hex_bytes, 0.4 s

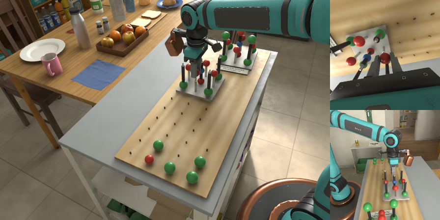R 77 565 785, 0 100 0, -48 0 -88, 28. Camera 689, -5 69 72, 100 7 0

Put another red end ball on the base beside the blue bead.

8097FC822800800800D61
